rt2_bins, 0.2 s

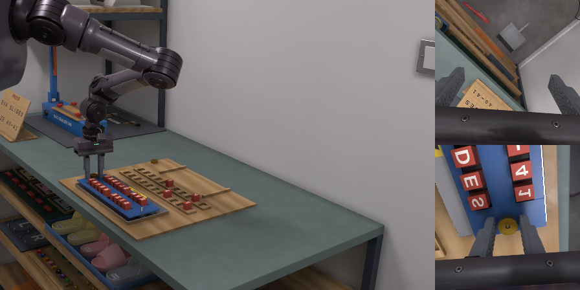R 303 -246 45, -1 0 -100, -65 76 0, 31. L 443 320 364, 0 0 -100, 0 100 0, 110. Base. Camera -1256 -801 683, 95 10 -31, 13 -99 5

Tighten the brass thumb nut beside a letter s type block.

0 129 128 128 128 128 213 184 128 128 128 128 128 128 0 128 128 128
